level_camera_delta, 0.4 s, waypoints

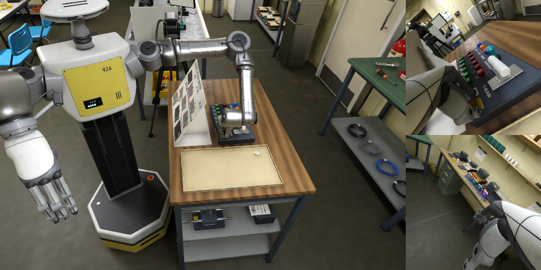R -300 476 312, 0 100 0, 57 0 -82, 104, tips 9 -10 133, 25 112 135, 7 113 135, -11 113 131. L 139 842 900, 0 100 3, 13 3 -99, 7, tips 16 -35 134, 16 -68 135, 7 -48 68, -12 -46 60. Base. Camera 899, 2 69 73, 100 -3 0

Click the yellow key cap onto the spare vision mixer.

R500500499500500500500 L500496500502500501505t499506500i500495500m500500501r500500501 B500501500
